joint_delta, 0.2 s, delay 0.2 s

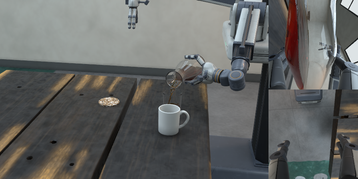R joints -21 103 238 0 -103 -69, 650 61 1049, 0 0 -100, 0 100 0, 126, tips 0 -75 146, 12 74 147, -12 74 147. L joints 79 65 59 80 -109 63, 340 465 944, 84 -54 0, 0 -1 100, 86, tips 0 47 145, 12 -55 146, -12 -57 146. Torso joints 639. Camera 313 2033 1466, 15 -91 -38, -99 -17 0

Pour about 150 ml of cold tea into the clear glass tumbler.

L500504499503498519485t500477497i500522500m500526499
